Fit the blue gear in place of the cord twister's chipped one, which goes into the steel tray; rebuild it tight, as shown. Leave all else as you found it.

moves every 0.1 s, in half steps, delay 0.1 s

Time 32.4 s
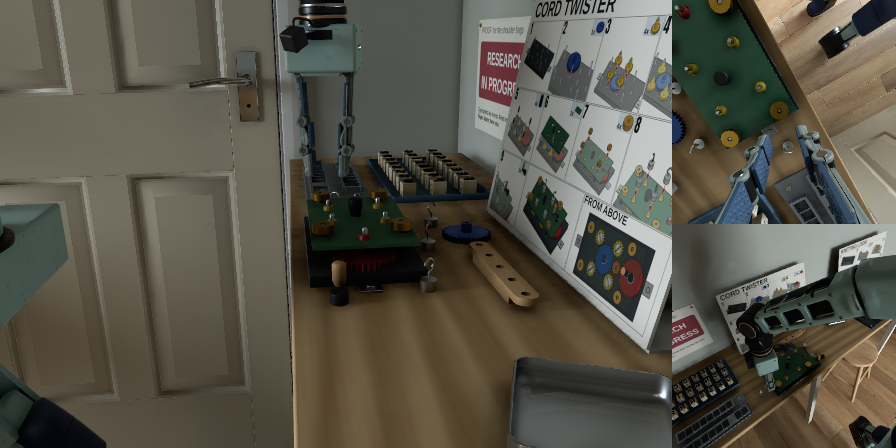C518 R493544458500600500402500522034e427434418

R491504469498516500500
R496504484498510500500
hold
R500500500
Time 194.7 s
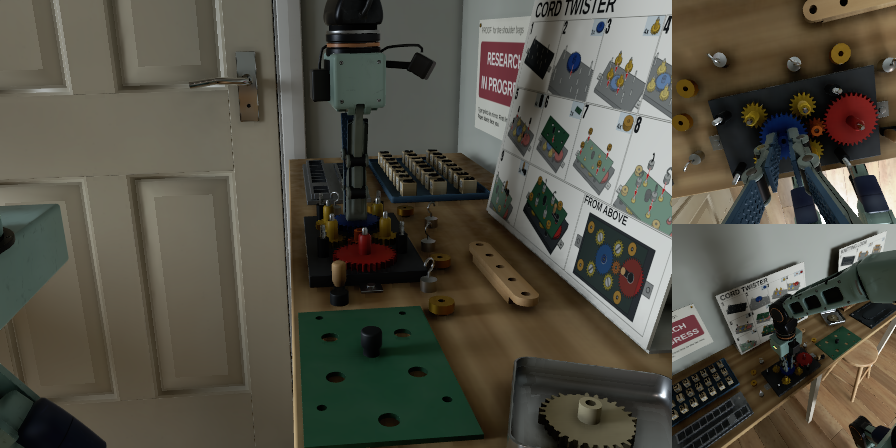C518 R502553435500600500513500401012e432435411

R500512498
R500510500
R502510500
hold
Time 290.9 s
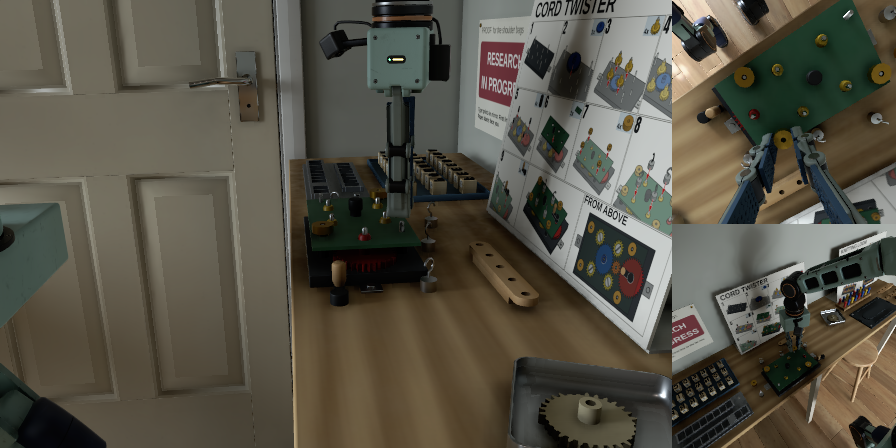C518 R515546417501600500523500597022e441440386

R500520500500508500500
R500520500500548500500
R500520500500592502500
R502518498500612502500
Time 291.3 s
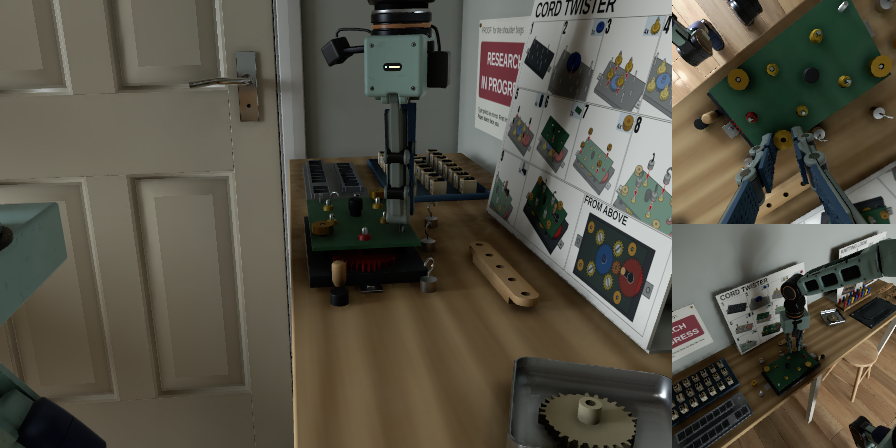C518 R515548418501600500536499593022e441440387

R500518498500614502500
R500518498498618502500
R498516500498616504500
R498504502500616502500
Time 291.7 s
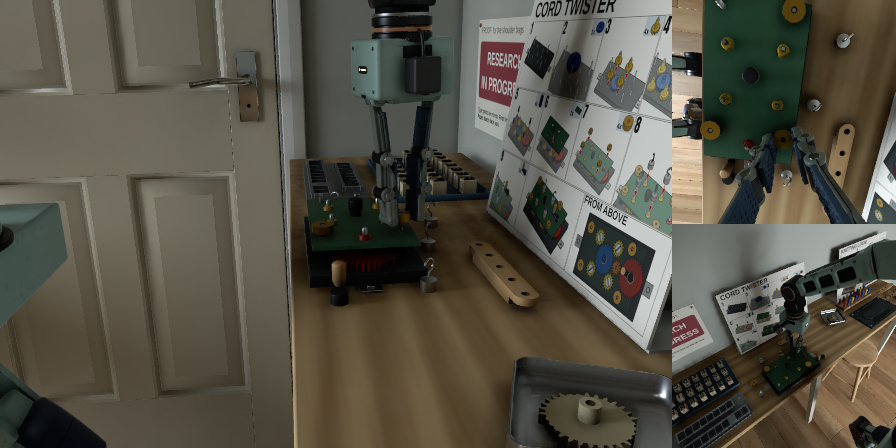C518 R515550417501600500594499533022e440439393

R498502502500616500500
R500502504500616502500
R500502502502614502500
R502502502500614500500
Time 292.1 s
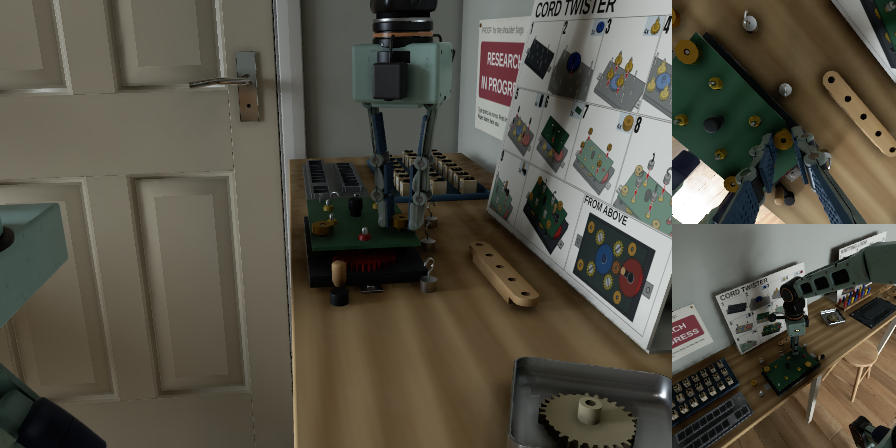C518 R515550417500600499586499449022e440438399

R502502502500614500500
R504502502500614500500
R504502500500616500500
R504500500500616500500
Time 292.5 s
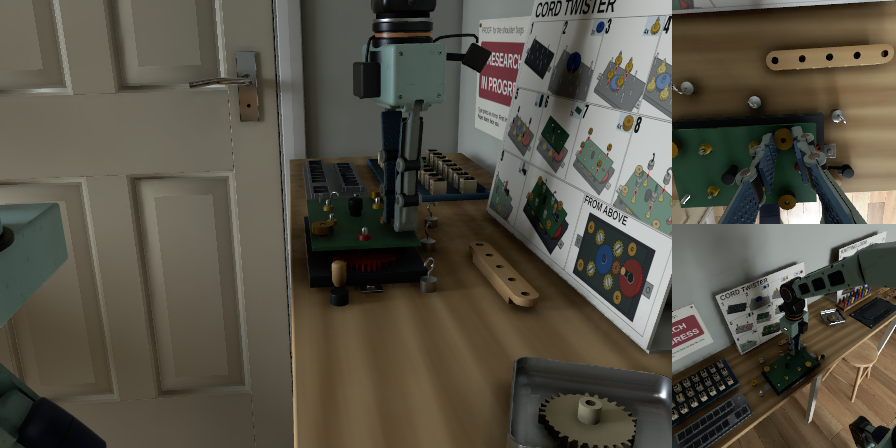C518 R515550417500600499518499402022e439438404

R504500500500616500500
R504500498500616500500
R504500498500616500500
R504500496500616500500
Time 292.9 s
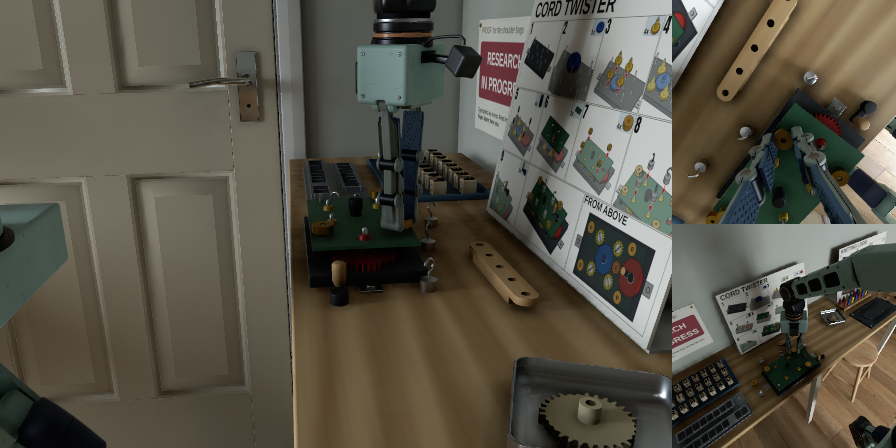C518 R515550418499600500436500423022e438438409

R504500496500616502500
R504500496500614502500
R501500494498616500500
R501500494498612502500
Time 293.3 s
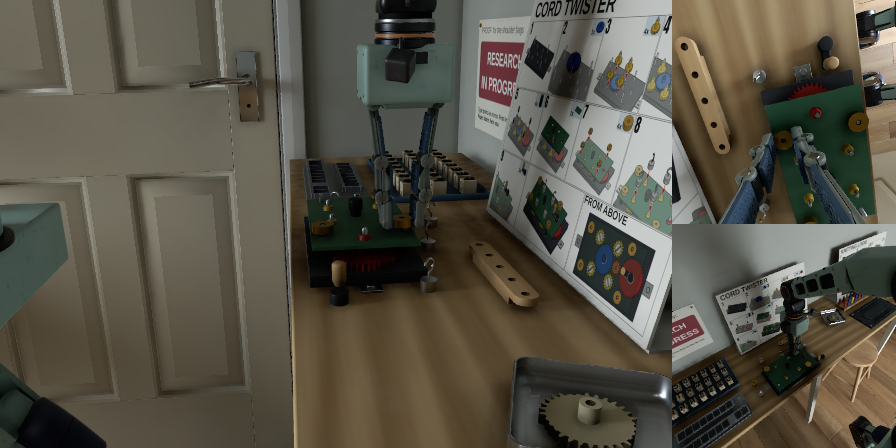C518 R515550418500600501400500501022e438439413

R499500494498614502500
R499500494498616502500
R500500496498608502500
R498500496498568502500
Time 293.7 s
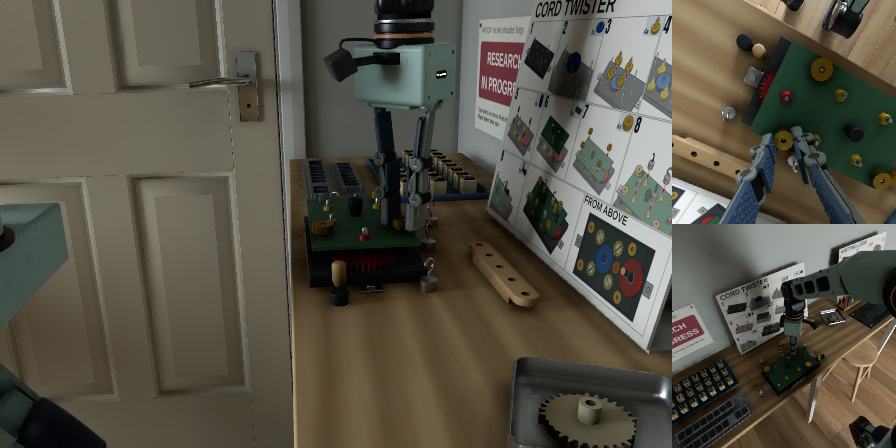C518 R515550418501600501435500576022e437439419

R498500496
hold
hold
R498500496500500502512
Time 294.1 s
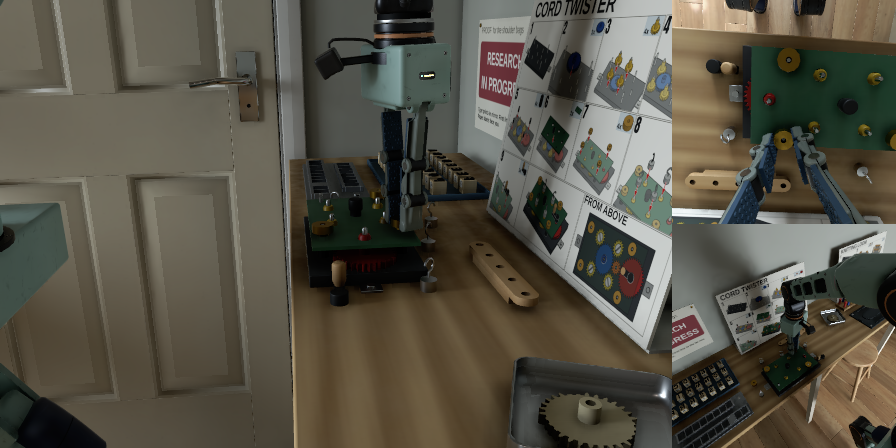C518 R515550418501600501461500592022e436440421

hold
hold
hold
R500500502500474500500
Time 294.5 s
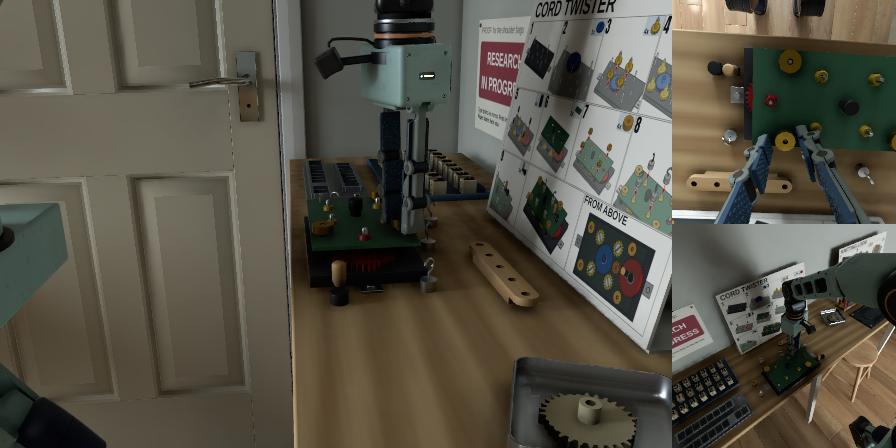C518 R515550417500600501461499592034e437440421

R500500500500428500500
R500500500500398500500
R500500500500392498500
R500500500500388498500
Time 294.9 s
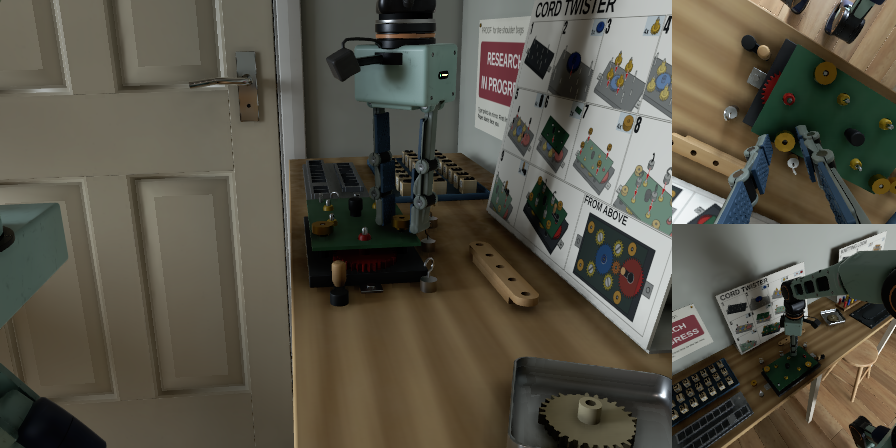C518 R515550417500600501418499557034e437440418

R498500500500390500500
R500500500500390500500
R500498500500390500500
R500498500502390500500
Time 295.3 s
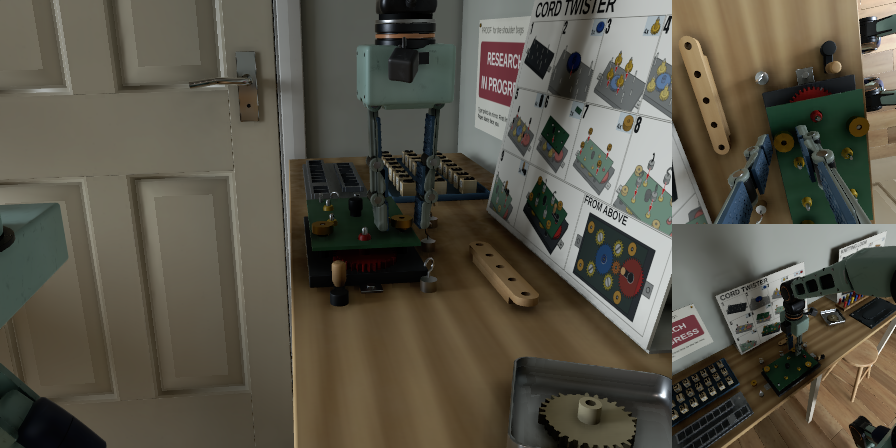C518 R515550417499600500403499476034e438439413

R500500500502390500500
R500500500500388498500
R500500500500390498500
R498500500500388500500
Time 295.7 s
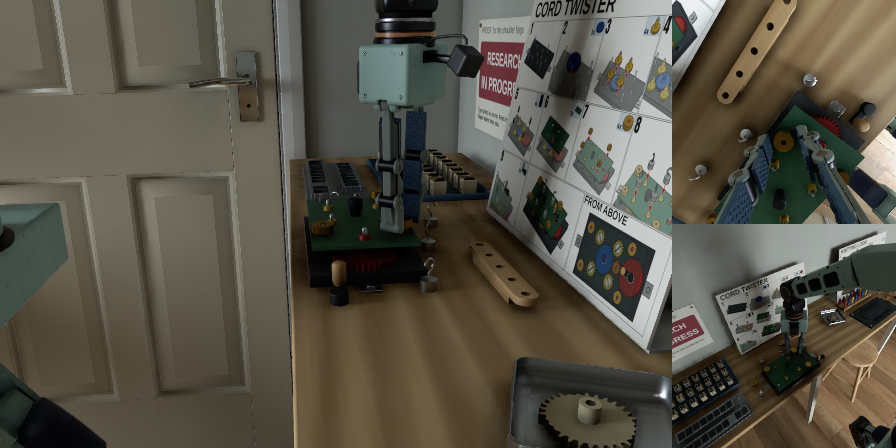C518 R515550418500600500454500411034e438438408

R500500500500390500500
R500500500500388500500
R500500500500390500500
R500500500500390500500
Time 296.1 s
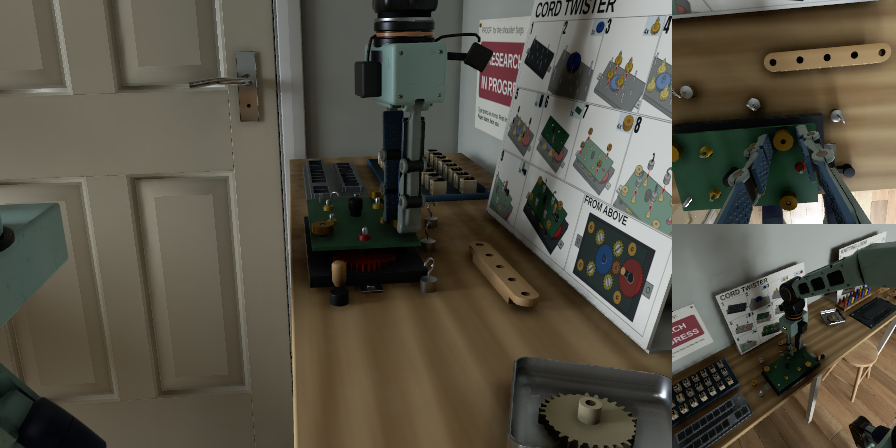C518 R515550417500600499535499406034e439438403

R500500500502388500500
R498500500502390500500
R500500500500388500500
R500500500500388498500
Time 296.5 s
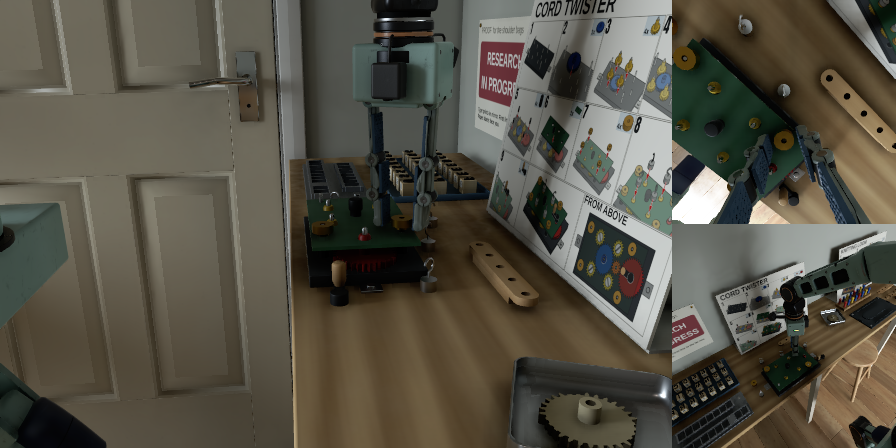C518 R515550417500600500593500465034e440438398

R500500500500390498500
R500500500500390500500
R500500500500388500500
R500500500502390500500
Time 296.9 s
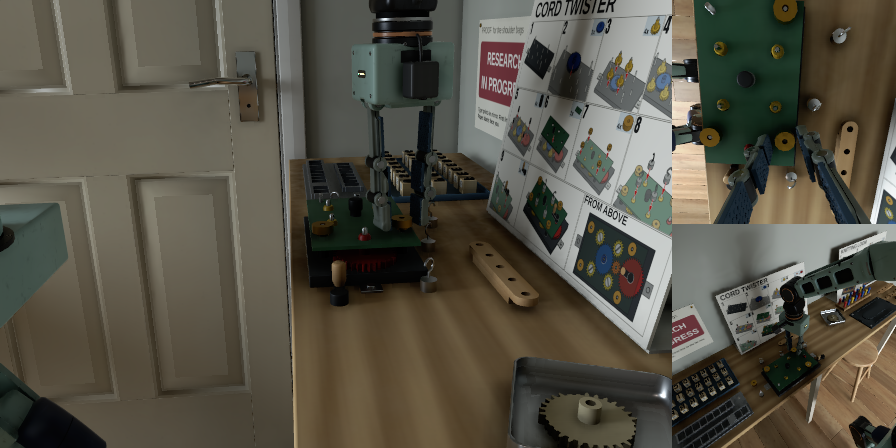C518 R515550417501600499589500546034e441439393

R498500500502390500500
R500500500500416500480
R500500500500460500500
hold
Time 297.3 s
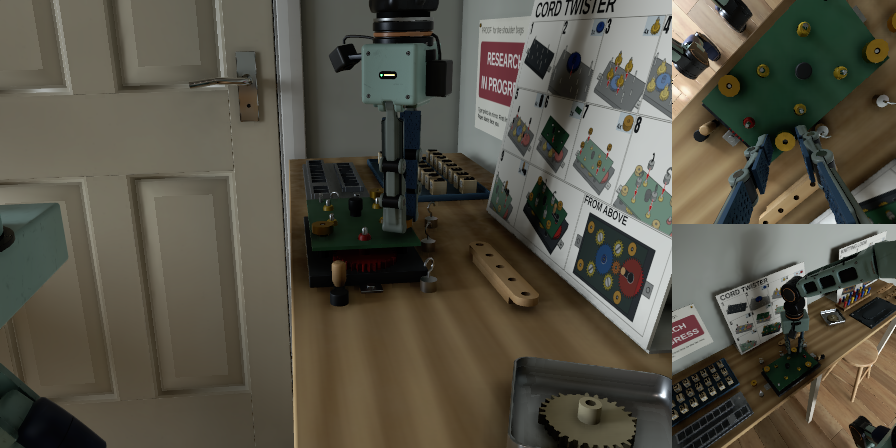C518 R515550417500600500538500592030e442440388

hold
hold
hold
R500500498500526500500
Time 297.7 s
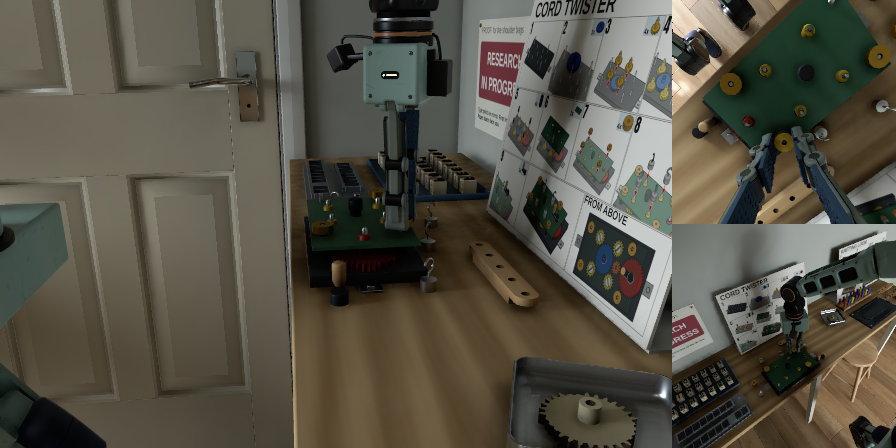C518 R515550418500600500537500593022e442440388

R500500498500570500500
R500500498500602500500
R500500498498610500500
R500500498498614502500
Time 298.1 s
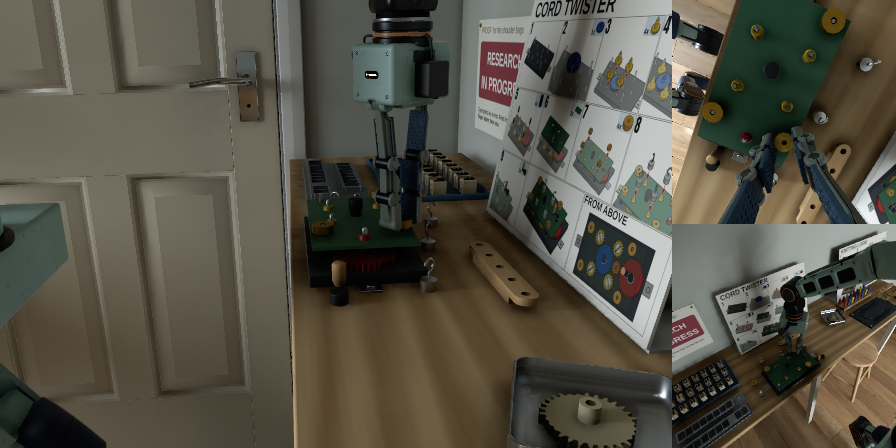C518 R515550418501600500581499559022e441439391

R500500498500612502500
R500500498498610502500
R500500496498610502500
R498500496498612502500
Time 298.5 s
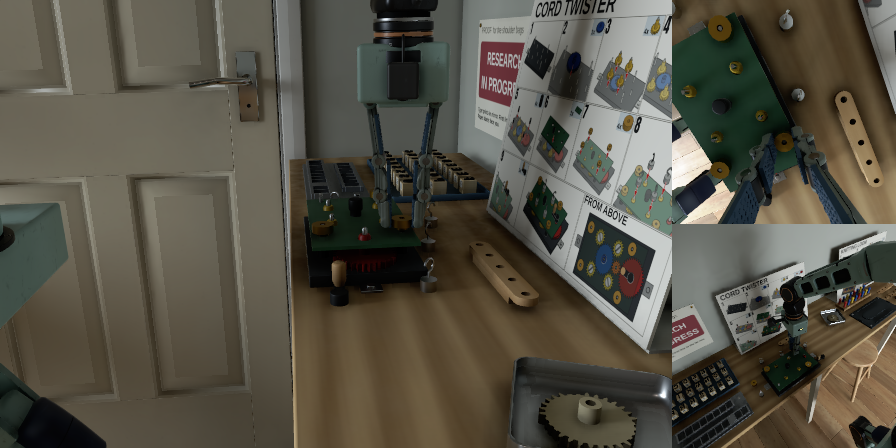C518 R515550418501600500598499479022e440439396

R498500496498612502500
R498500496498614502500
R498500498500610502500
R498500498500612502500
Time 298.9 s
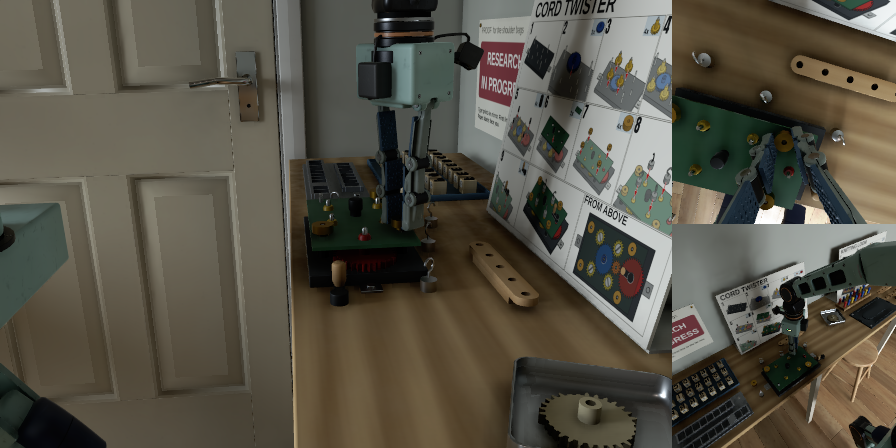C518 R515550418501600500549499413022e439438401

R498500498500614502500
R498500498500612502500
R498500498500612502500
R498500498500612502500
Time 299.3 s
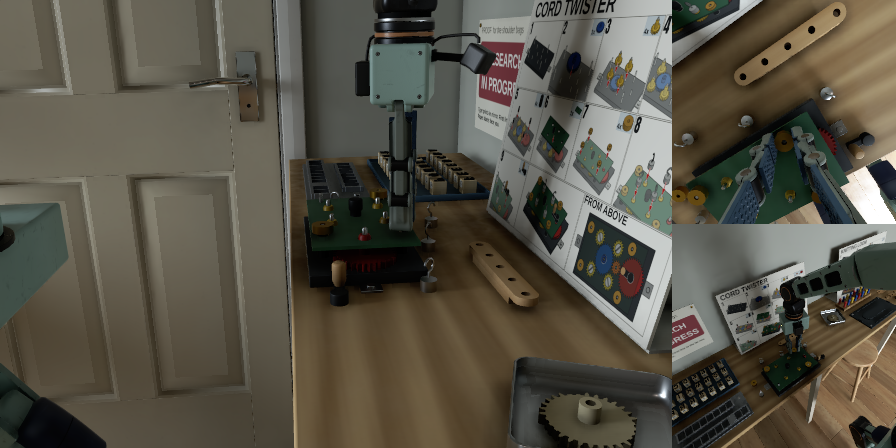C518 R515550417500600500468500405022e438438406

R498500498500614502500
R498500500500612502500
R498500500500610502500
R498500500500612502500
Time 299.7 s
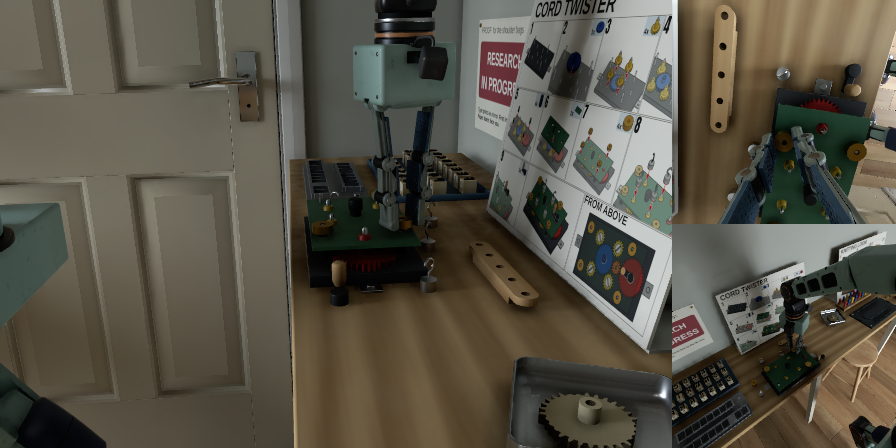C518 R515550417500600500404500472022e438438412

R500500500500612502500
R500500500500612502500
R500500500500612502500
R500500500500612502500
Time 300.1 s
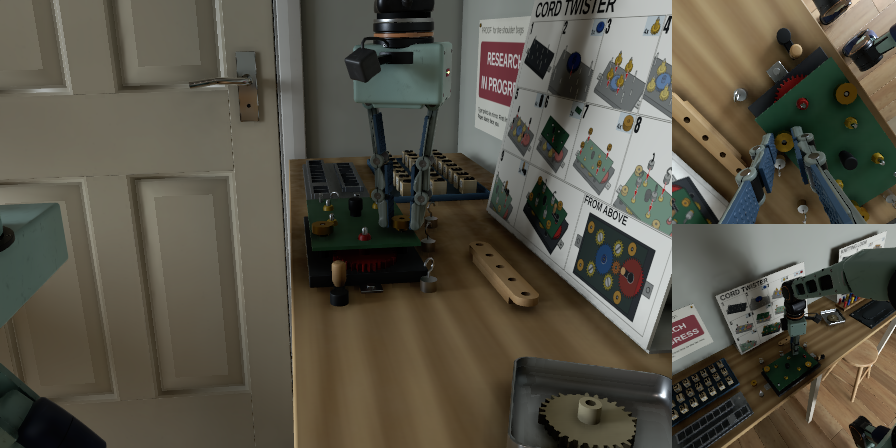C518 R515550417500600501410500544022e437439416

R502500500500612502500
R502500500500584502500
R502500500500538500500
R502500500500510500500
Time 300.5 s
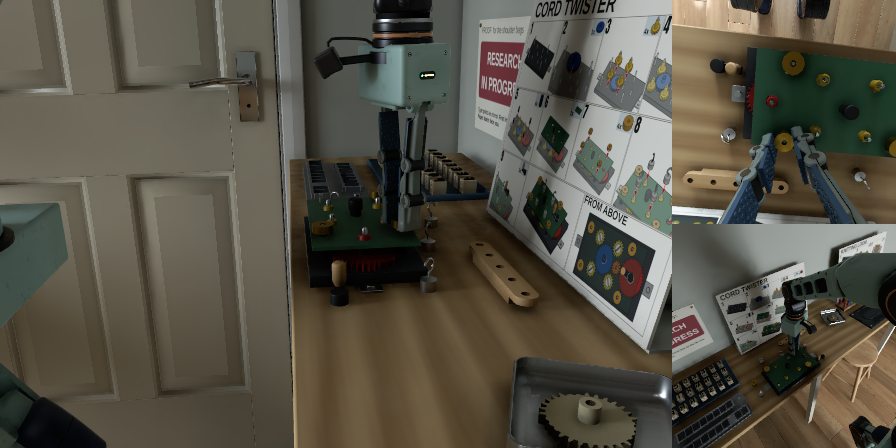C518 R515550417500600501460499591022e436440421

hold
hold
R502500500500498500511
hold
hold
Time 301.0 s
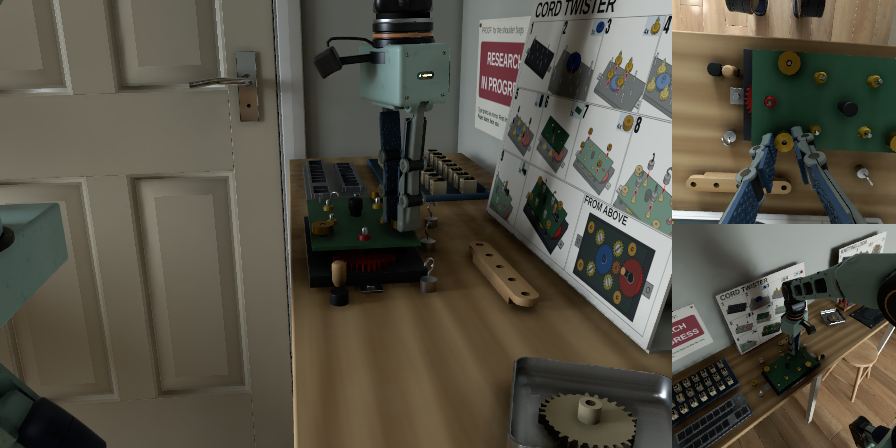C518 R515550418500600501461499592022e436440421

R500500500500500500500
R500500500500474500500
R500500500500430500500
R500500500500400500500
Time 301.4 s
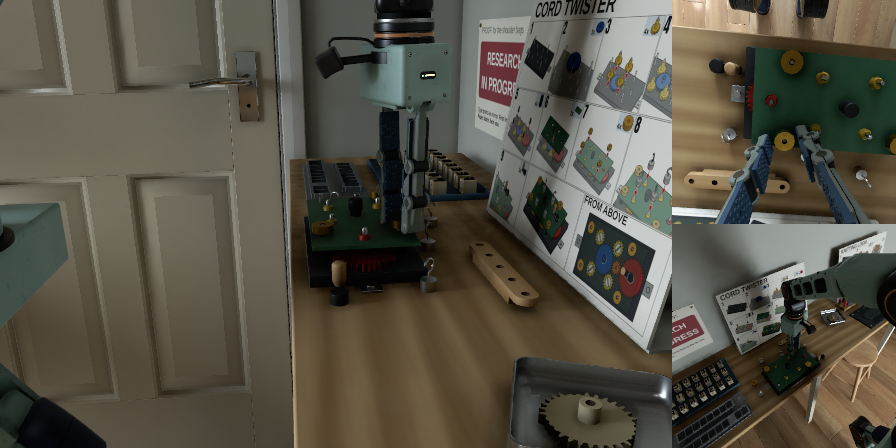C518 R515550417500600501453500588033e437440421

R500500500500390498500
R500500500500388498500
R498500500500388500500
R500500500500388500500
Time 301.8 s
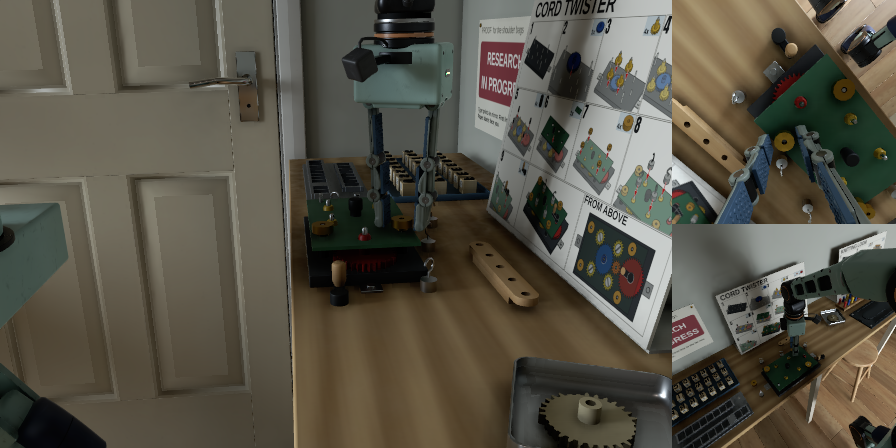C518 R515550417500600500404500529033e437439415

R500498500502390500500
R500498500502390500500
R500500500500390500500
R500502500500390500500
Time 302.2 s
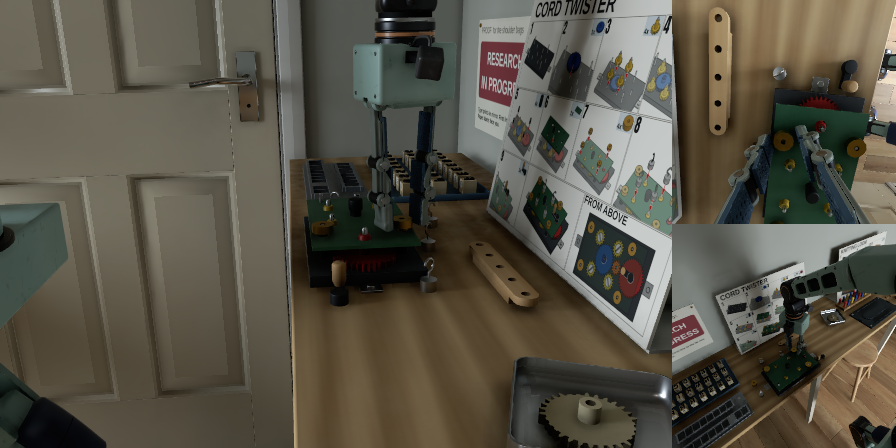C518 R515550417499600500421500439033e438438409

R500500500500390500500
R500500500500388498500
R500500500502388498500
R500500500500390500500
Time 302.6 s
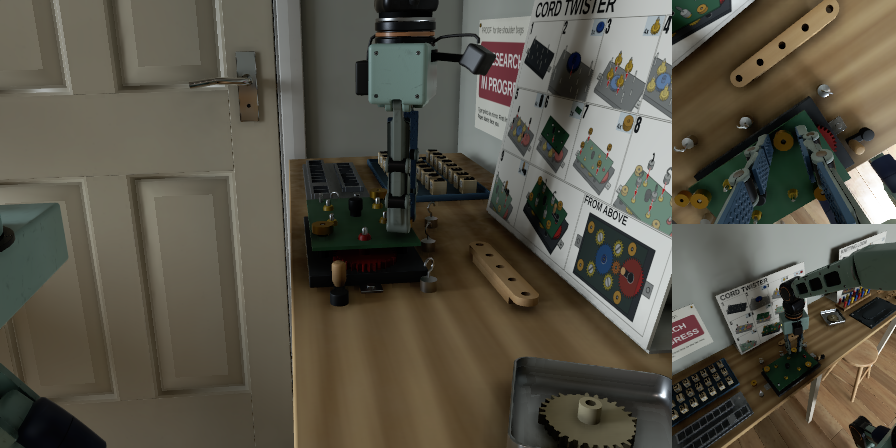C518 R515550418500600499493499400033e439438404

R500500500500388500500
R498502500500390500500
R498502498500390500500
R500500500500390500500
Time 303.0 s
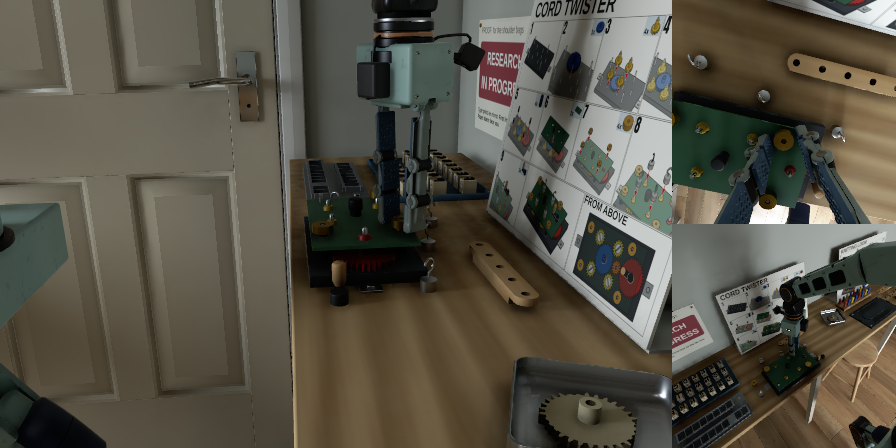C518 R515550417500600499563499422033e439438401

R500500500500390500500
R500500500502390500500
R500500500502390500500
R500500500500388498500
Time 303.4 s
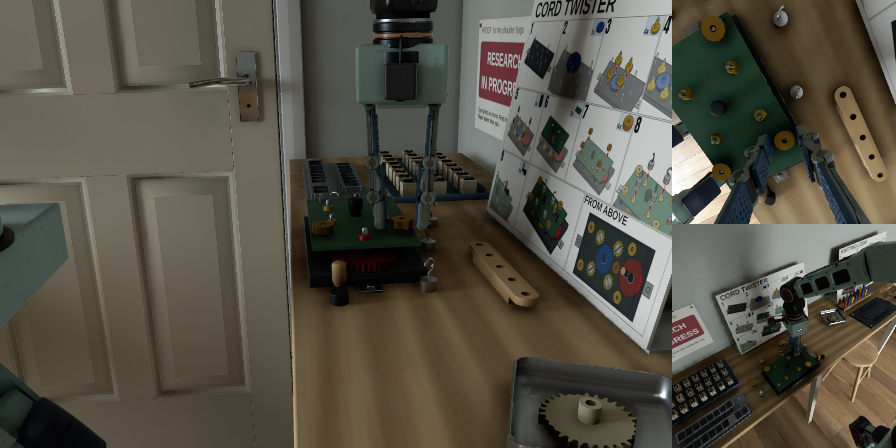C518 R515550417500600500600500494033e440439396

R500500502500388498500
R500500500500390500500
R500500500500388500500
R500500500502414500480
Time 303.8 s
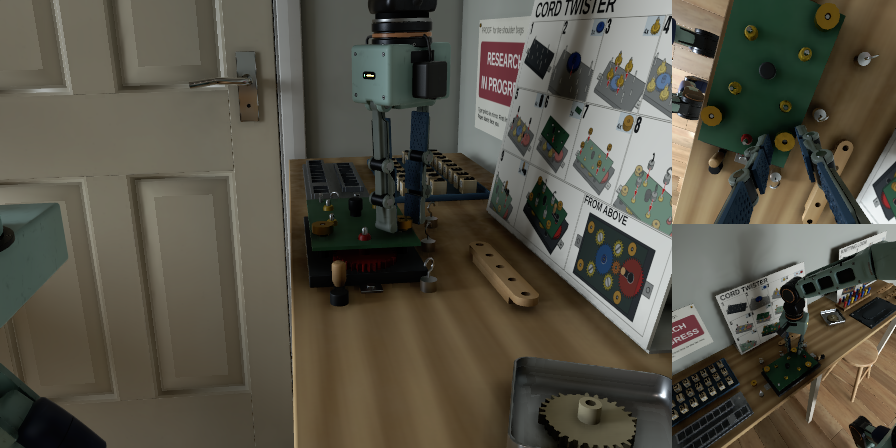C518 R515550417501600500570500571033e441440391

R500500500502460500500
R500500500500490500500
hold
hold
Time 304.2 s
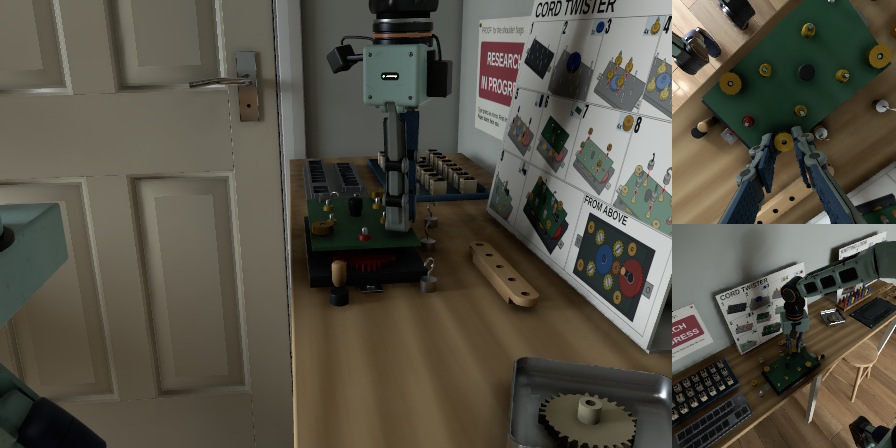C518 R515550418501600500537499593022e442440388

hold
R498500498500526500500
R500500498500570500500
R500500498498600502500
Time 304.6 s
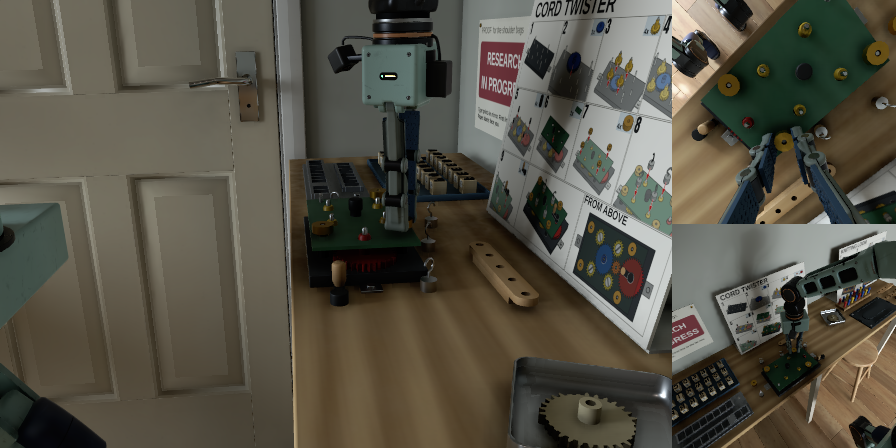C518 R515550418501600500544499590022e442440388

R500500498498612502500
R500500498498614502500
R500500498498612500500
R498500498498612502500
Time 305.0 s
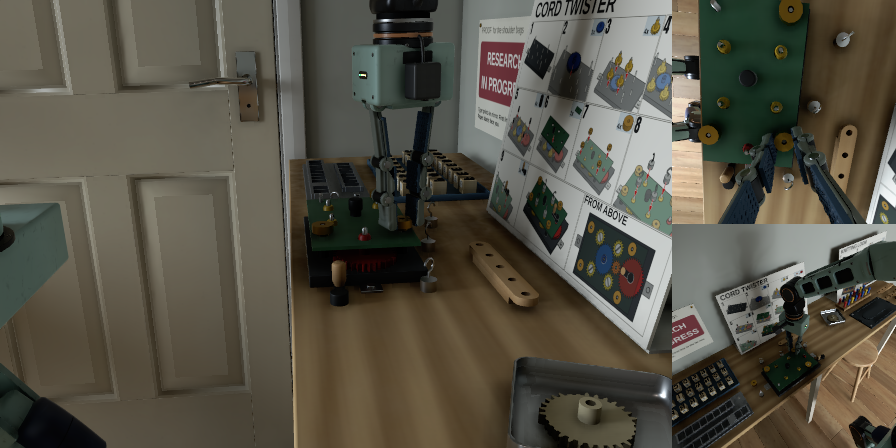C518 R515550418501600500595499532022e441439394

R498500498498612502500
R498500498498612502500
R498500498500612502500
R498500498500614502500
